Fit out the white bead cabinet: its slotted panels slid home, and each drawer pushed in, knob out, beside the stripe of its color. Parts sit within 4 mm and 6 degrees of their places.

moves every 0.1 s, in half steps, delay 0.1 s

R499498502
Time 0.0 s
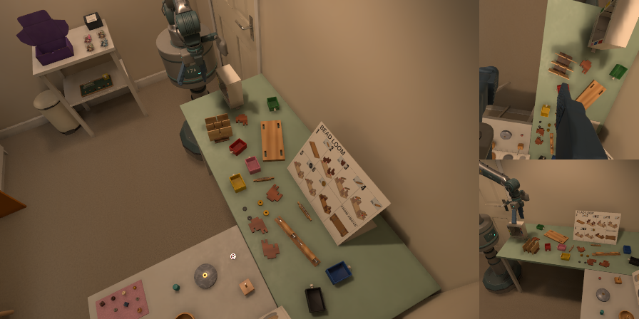C556 R442703494500600501594500533090e413606579

E490503
E465511
E431521
E401531
E386535
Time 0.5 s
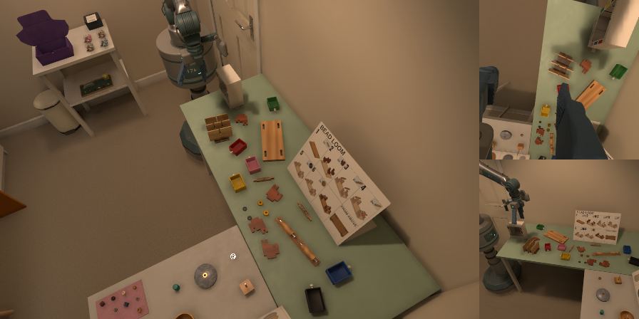C556 R442703493500600501594500533090e413606579

E392533
E419525
hold
hold
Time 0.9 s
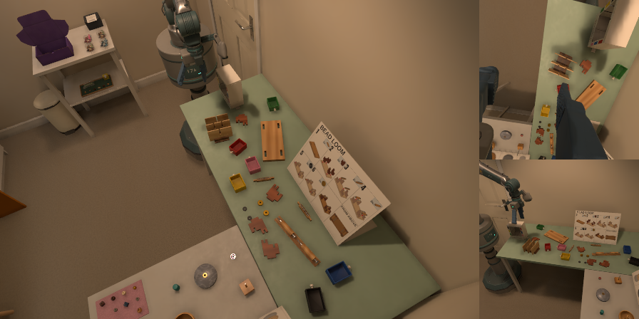C556 R442703493500600501594500533090e413606579

hold
hold
hold
hold
hold
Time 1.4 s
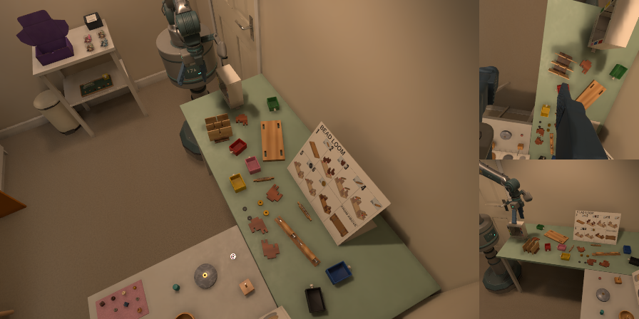C556 R442703493500600501594500533090e413606579

E509504
E532516
E566533
E596548
E612556
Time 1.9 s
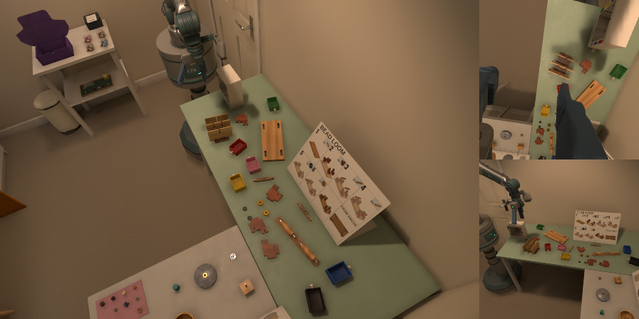C556 R442703493500600501594500533090e413606579

E607553
E581540
hold
hold
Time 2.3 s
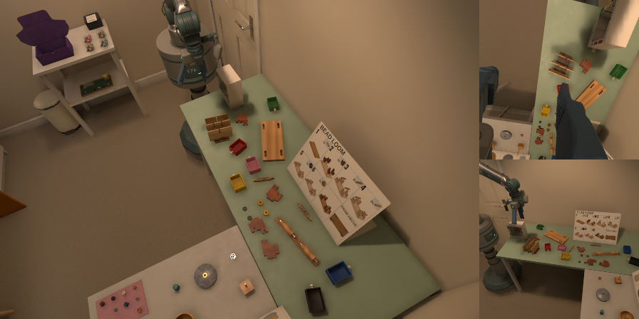C556 R442703493500600501594500533090e413606579

hold
hold
hold
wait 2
B500499501
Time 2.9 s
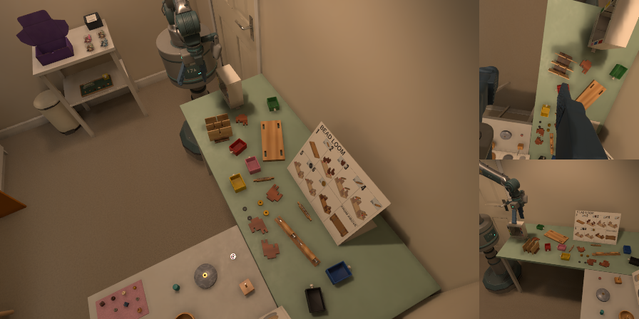C556 R442703493500600501594500533090e413606579

B499496504
B499492509
B498487514
B497483518
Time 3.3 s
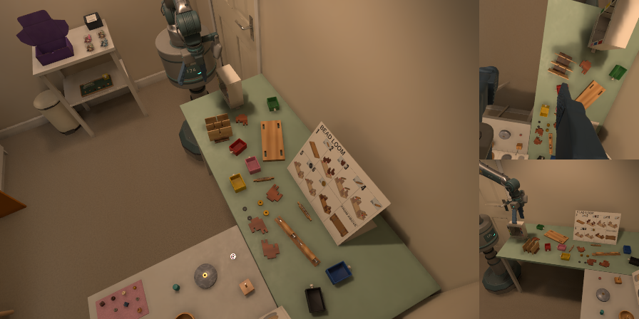C556 R442703494500600501594500535090e412606579

B496478523
B496474528
B496469533
B495465538
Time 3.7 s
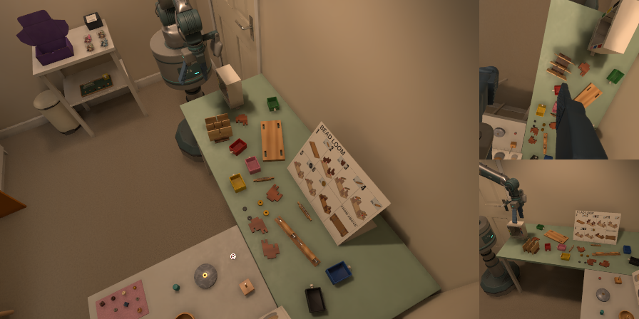C556 R443703496500600501591500541090e407606579

B495460542
B494457546
B494453550
B493449554
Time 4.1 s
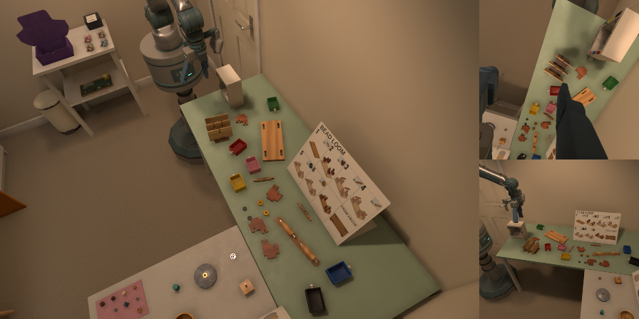C556 R443703499500600501585500552090e399606577

B493445558
B493442562
B493439565
B493436568
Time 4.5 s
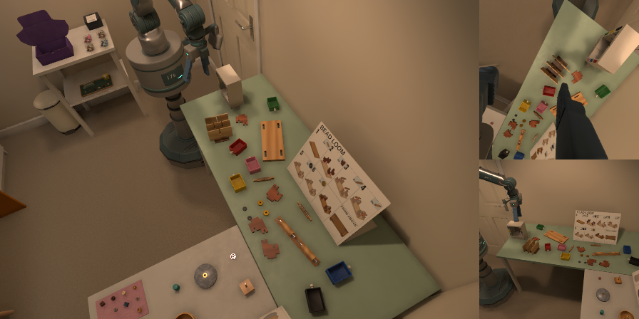C556 R444703504500600501576500565090e388606574

B492433571
B492430574
B492428577
B493426579
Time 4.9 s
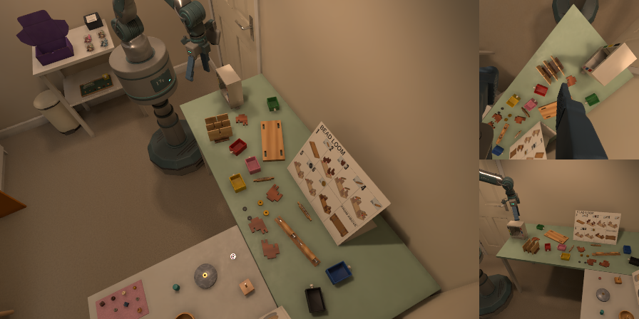C556 R444703509499600501563500577090e375606567

B492424580
B492422582
B492421584
B492420585
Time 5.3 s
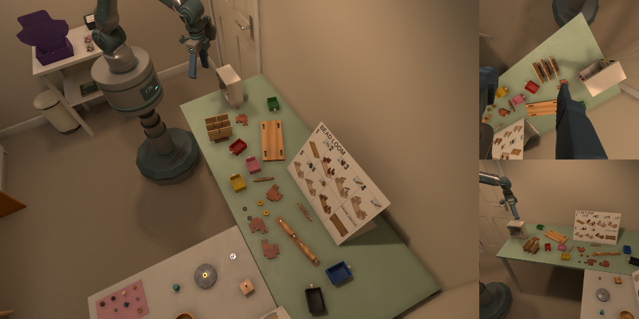C556 R442703516499600501542500591090e362607556

B492419586
B492419586
B493419587
B492418587
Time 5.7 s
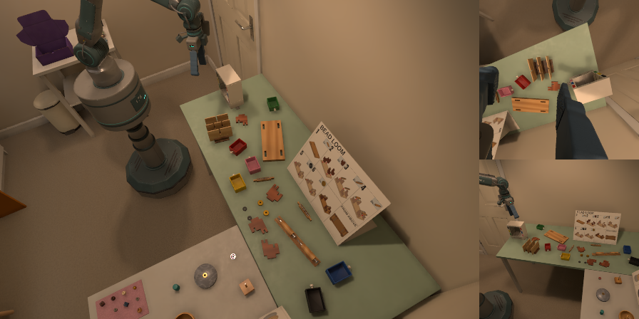C556 R438703522499600500519500598090e351607542

B492418587
B492419586
B492420585
B492421584
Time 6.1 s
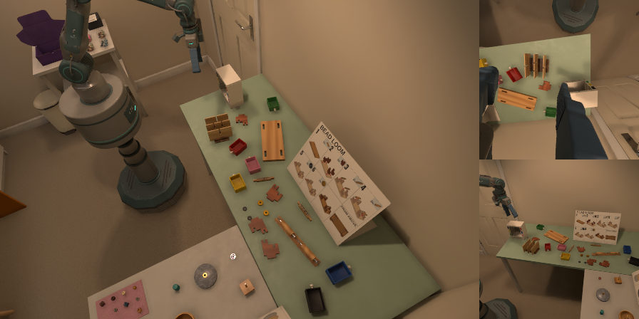C556 R434703527499600500495500600090e344607526

B492422583
B492423581
B492425579
B493427577
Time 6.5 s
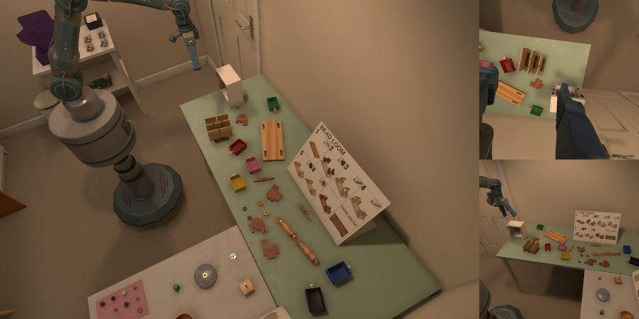C556 R428703530499600500472500596090e341607509

B493430575
B493432572
B493435569
B493438566
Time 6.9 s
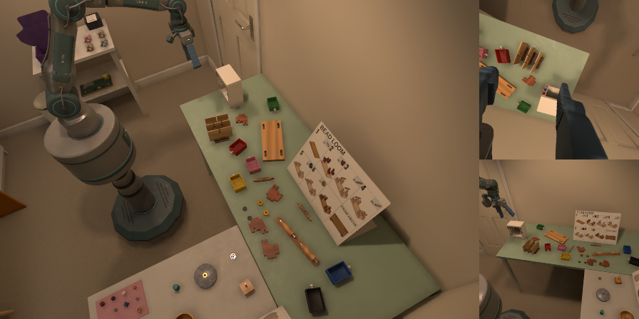C556 R423703532499600500453500588090e342607493

B493441563
B493445559
B493448555
B494452551
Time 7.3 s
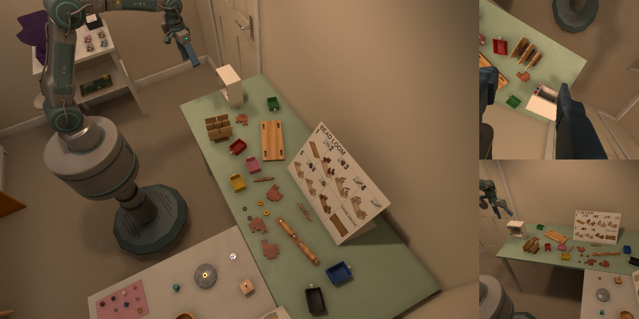C556 R418703533499600500438500579090e346606480

B494455548
B495459543
B495464539
B495468534
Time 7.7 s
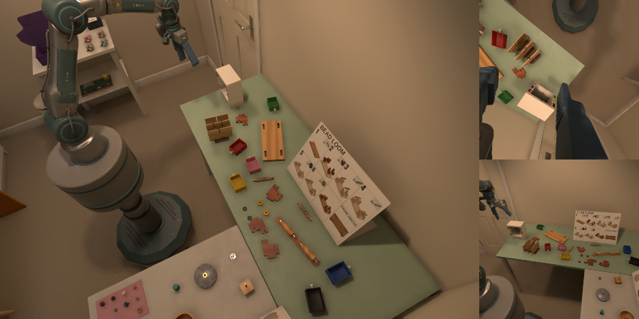C556 R414703533499600500428500570090e350606471

B495472530
B496476525
B497481520
B498486515
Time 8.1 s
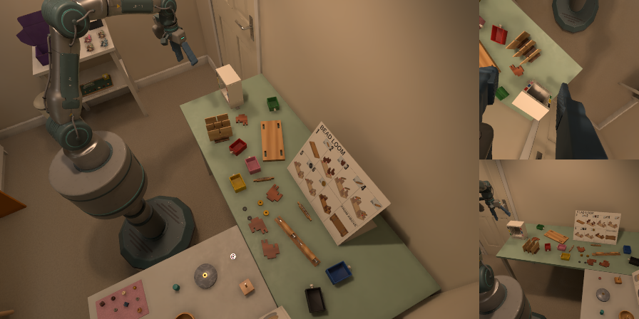C556 R412703533499600500424500564090e353606465

B499491511
B500495506
hold
hold
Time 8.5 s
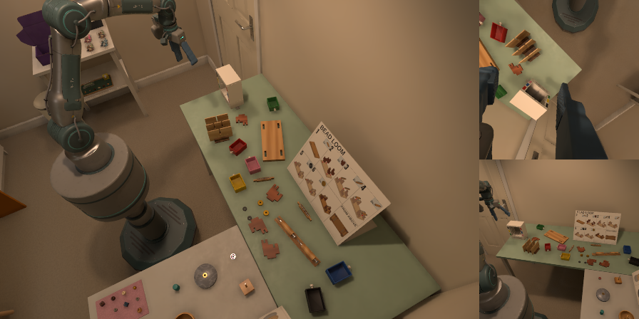C556 R411703533499600499421500562090e354606463

hold
R519526488500510500460
R543556477500518500460
R562582465500526500460
R565586461501528499500
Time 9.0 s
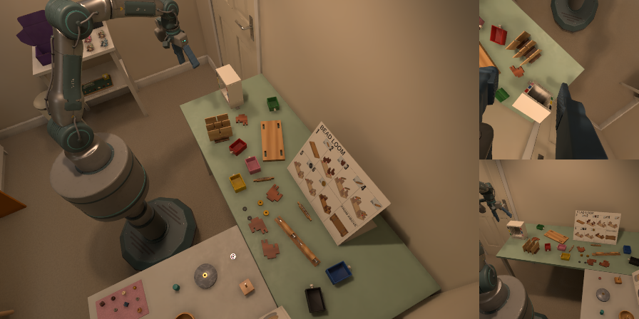C556 R415708531499600499425500567090e357608464

R560588453501530499460
R558588450500530497470
R555588447500530497500
R552590444500528497500
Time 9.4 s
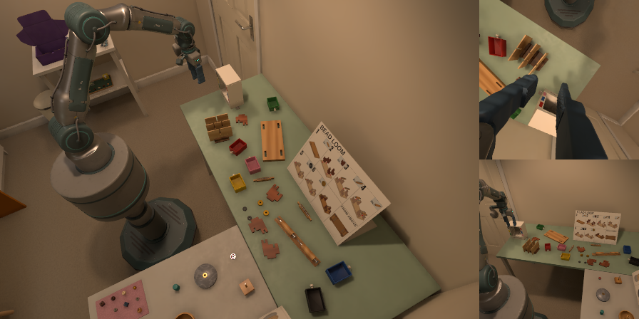C556 R426724524498600500438499579038e367614466

R547590440501528498500
R544588438501530498500
R541588433501530498500
R536586433502528496500
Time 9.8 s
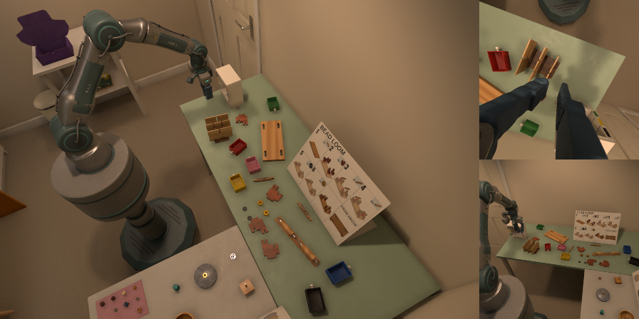C556 R438745511499600500458500591020e378622465

R527576438502526496500
R520560450499522497500
R509534469
hold
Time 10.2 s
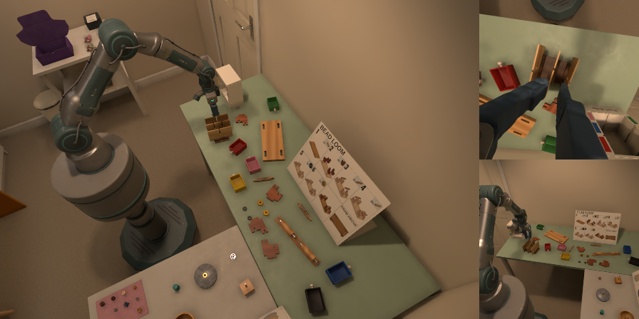C556 R445761499500600500475500597020e387628462

R498496500500500498500
hold
hold
hold
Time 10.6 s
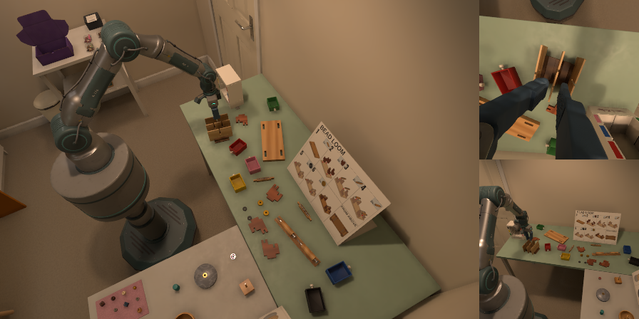C556 R445763497500600500477500597020e388629462

R496498499
R494496499
hold
hold
hold
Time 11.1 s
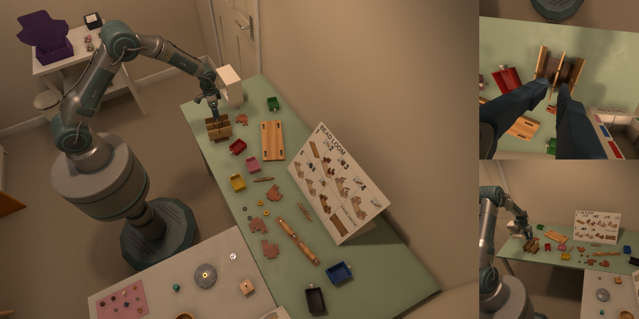C556 R445762497500600500477500597020e387629462

R496530499
R497562497498500500500
R497578495
R499566496
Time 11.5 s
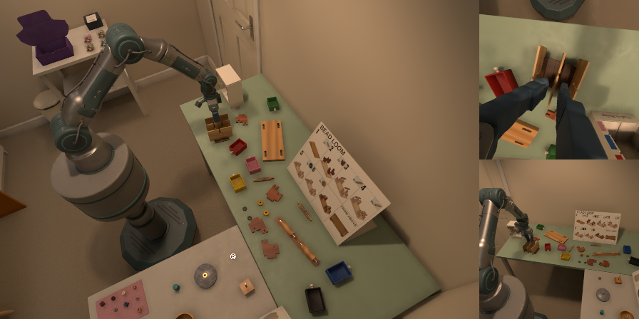C556 R445769497500600500477500597020e390632464

R499548494
R498534491
R499516494
hold
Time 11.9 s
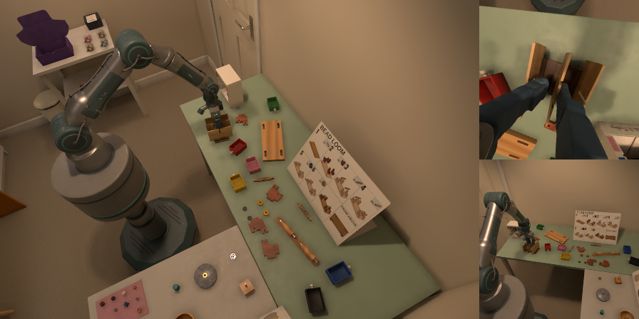C556 R445781496500600499477501597020e394639466

hold
R498496500500500500480
hold
hold
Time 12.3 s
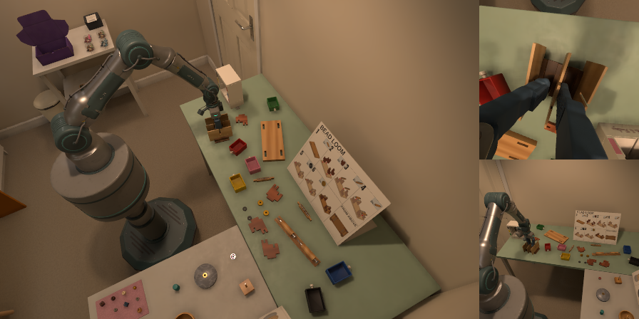C556 R445781496500600499477501597010e394640466

hold
R498492500
R498472500
R498448500
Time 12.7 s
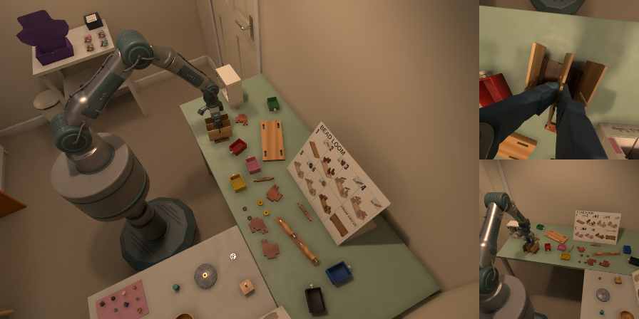C556 R445781496500600499477501597003e394640466

R496424499
R496410499
R496400499
R496402499
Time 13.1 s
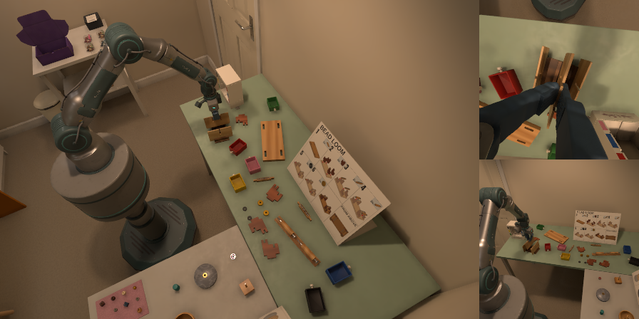C556 R445765496501600500477501597003e389631463

R496434499
R498472501
hold
hold
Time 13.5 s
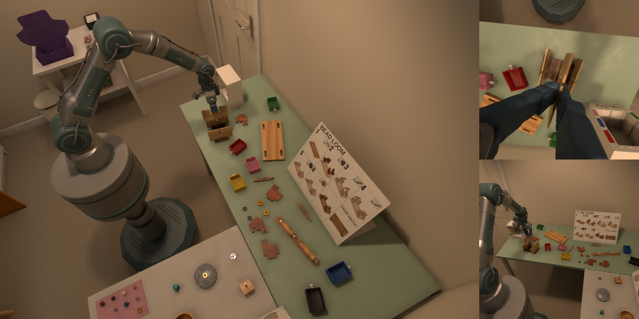C556 R445754496500600499477501597003e384624460

hold
R484492533510500484500
R472492571520500470500
R457492603529492464500
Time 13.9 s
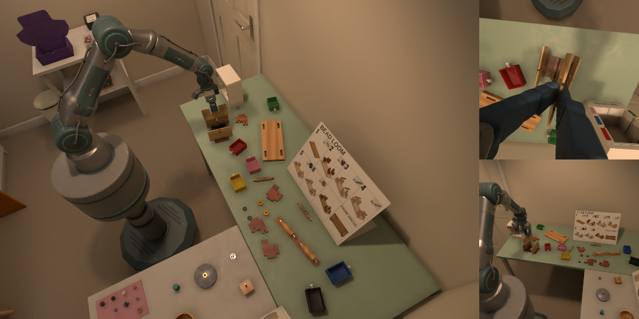C556 R444754500506600503477498597003e383623460

R453498612536484463500
R454502606535478461500
R457504596532476459500
R461498578527476454500
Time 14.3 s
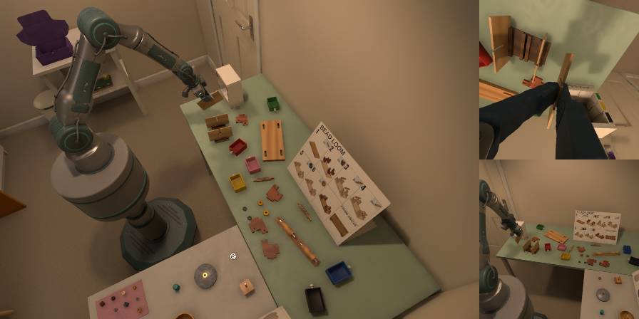C556 R435755521530592526464486592003e373618465

R466492562522480448500
R476486546514486446500
R488488534511492444500
R502498534511498443500
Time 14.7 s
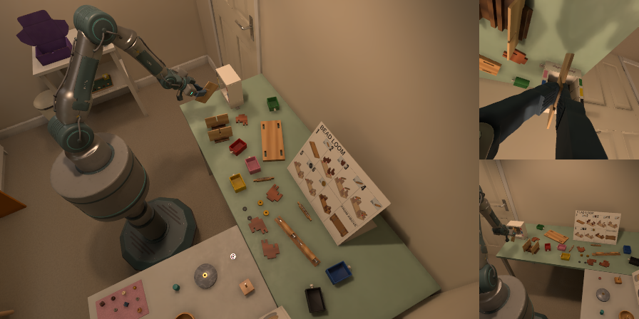C556 R430754533554573542448490585003e368619473

R507508539515504445500
R509520546521506445500
R507530548524508447500
R507542546528508447500
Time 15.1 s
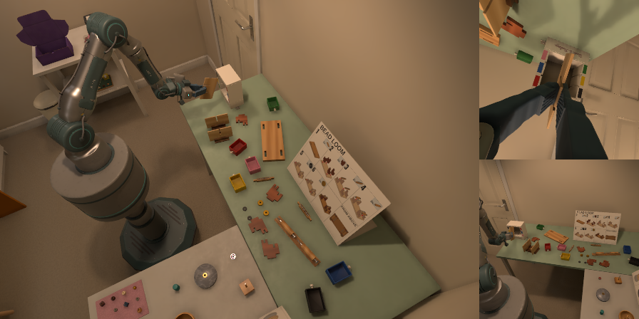C556 R432756541577543547448500585003e367633488

R507548542529510450500
R506552528526510455500
R506546513524510463500
R503530502514506478500
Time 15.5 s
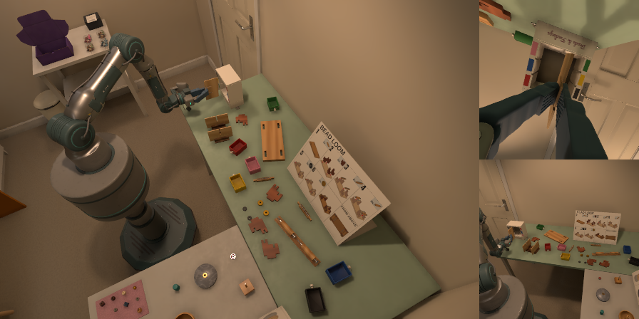C556 R433766549589508546454501589003e368663505

hold
R499498498502500499500
R501498498
hold
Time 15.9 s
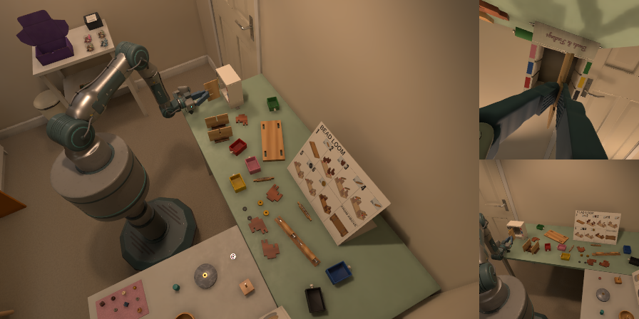C556 R433768549590500544456500590003e368674508

R506498501
R513500500
R521500502500502500500
R524502503
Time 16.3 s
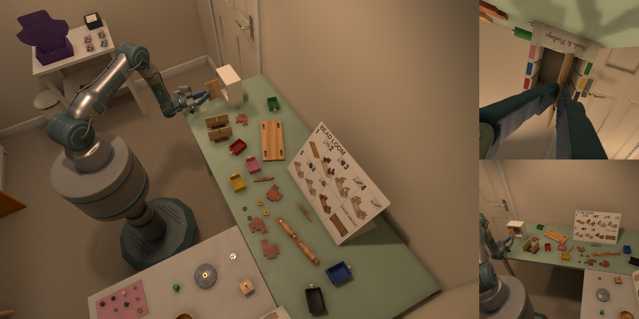C556 R434769549590500544456500590003e369674508

R518500504
hold
R501496499
hold
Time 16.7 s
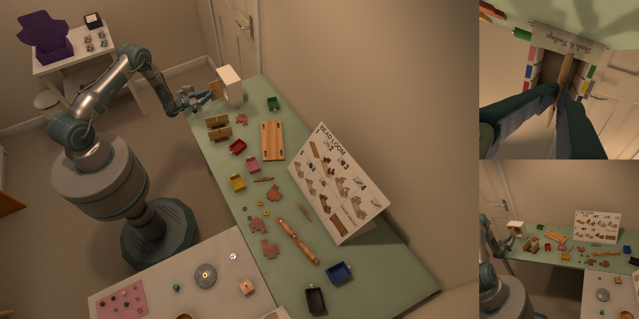C556 R438769550590500543457500590003e370675507

hold
hold
hold
R500498497
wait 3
R503496500499502498500
R507496502
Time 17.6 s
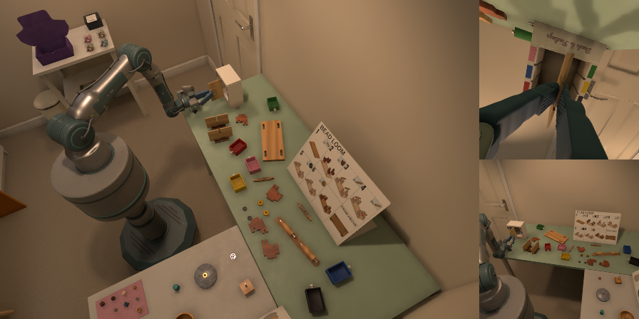C556 R438769550590500543457500590003e371675507

R511496504
R512496502
R508496501
hold
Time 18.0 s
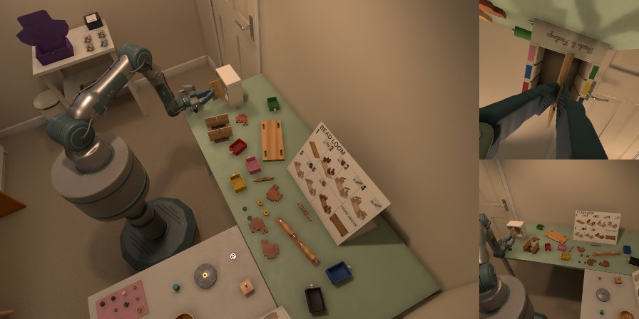C556 R440769551591500543457501591003e371676506

hold
R510498504
R520498508
R531498513
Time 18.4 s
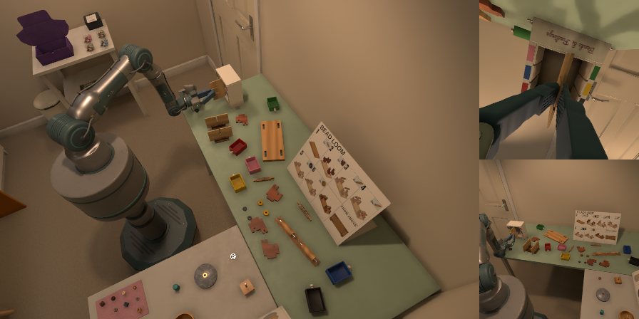C556 R442769552591499543457501591003e372676506

R534496515500498500500
R540496517
R540496517
R540498517
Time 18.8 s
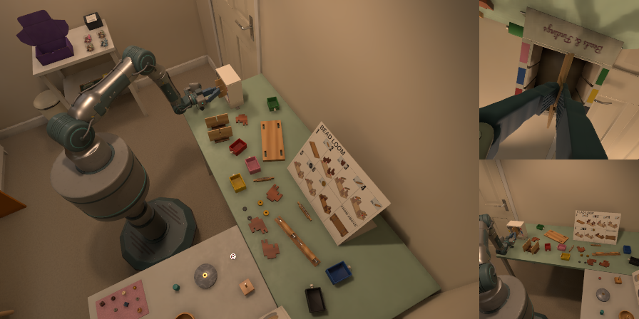C556 R449769555590499543457501590003e375678504

R536498515
R529496514
R521496510
R512496504
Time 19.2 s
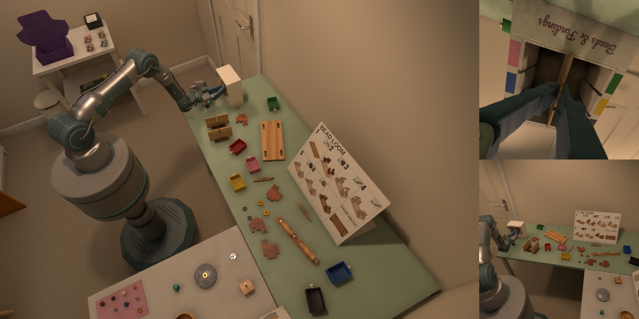C556 R456769559590499543457501590003e378680503

hold
hold
R502496500500500500512
hold
hold
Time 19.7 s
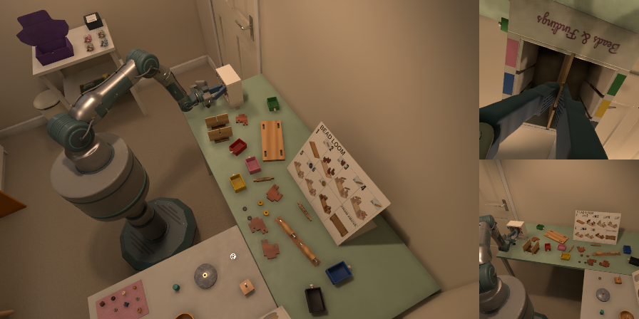C556 R457769559590500543457501590004e378680502

hold
R496498500
R494498504
R486498504
